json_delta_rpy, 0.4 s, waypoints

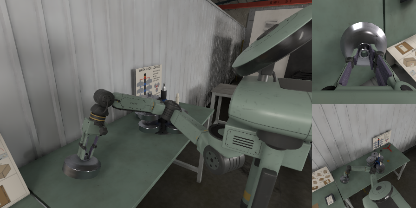R 728 228 123, 10 39 -91, 24 88 41, 28. Base. Camera 164 604 568, 49 -81 -33, -85 -52 2

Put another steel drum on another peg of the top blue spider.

{"arm": {"position": {"x": -105.5, "y": -57.7, "z": 100.1}, "rotation": {"roll": 0.4, "pitch": -0.1, "yaw": 5.4}, "grip": 0.13}}
